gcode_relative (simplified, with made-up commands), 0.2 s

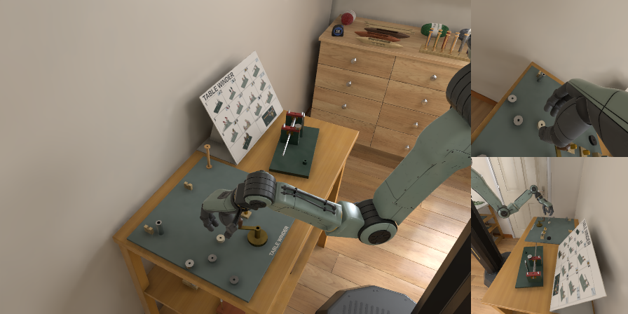R 614 155 108, -1 -1 -100, 95 -32 0, 34, tips 20 30 149, 31 82 150, 9 83 150, -13 48 79. Base. Camera 332 761 976, 26 -70 -66, -94 -34 -2

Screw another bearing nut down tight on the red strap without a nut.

G91 G1 X3.4 Y19.8 Z-17.0 A0.3 B0.3 C0.7 S34.1
